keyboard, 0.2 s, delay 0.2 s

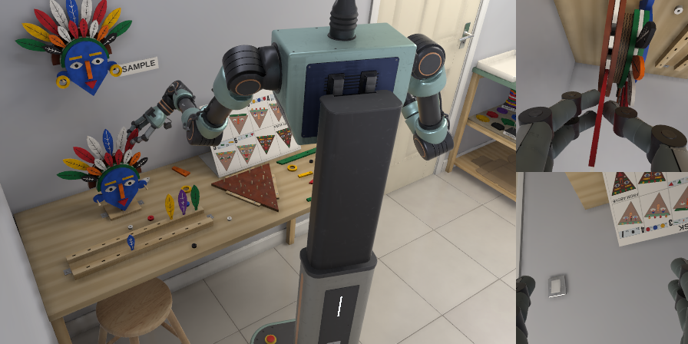R 340 754 1666, -35 60 71, -93 -12 -36, 126, tips 0 -75 146, 12 74 147, -12 74 147. L -435 925 1477, -71 60 -36, 52 11 -85, 1, tips 0 8 145, 12 -9 147, -12 -11 146. Base. Camera 1979, 1 58 81, 100 -1 0

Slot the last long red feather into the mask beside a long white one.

L> d8 r15 w5 z21 thumb 0 9 0 index 0 -7 0 middle 0 -6 0
